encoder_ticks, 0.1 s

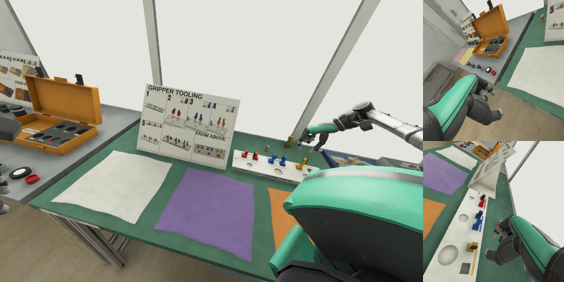R joints 86 112 -87 56 138 -84 -80, 223 -716 931, -3 12 -99, 93 37 2, 18, tips 15 23 125, 15 70 126, 6 43 74, -10 41 66, -22 39 60. L joints 66 38 -44 122 41 -107 58, 501 131 986, -1 0 -100, -100 -8 0, 22, tips 15 -21 125, 15 -72 126, 7 -43 74, -10 -40 66, -21 -39 60. Torso joints 210. Base. Head -40 29. Camera 143 -59 1274, 58 -57 -58, -64 -76 11
3026,3317,1059,2680,3620,1090,1140,18,15,23,125,15,70,126,6,43,74,-10,41,66,-22,39,60,2799,2486,1553,3435,2515,827,2704,22,15,-21,125,15,-72,126,7,-43,74,-10,-40,66,-21,-39,60,210,0,0,2048,1592,2374

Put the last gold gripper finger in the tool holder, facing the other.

3017,3333,1069,2716,3601,1176,1216,18,15,23,125,15,70,126,6,43,74,-10,41,66,-21,39,59,2799,2486,1553,3435,2515,827,2704,22,15,-21,125,15,-72,126,6,-44,74,-10,-40,65,-21,-39,60,210,0,0,2048,1592,2374
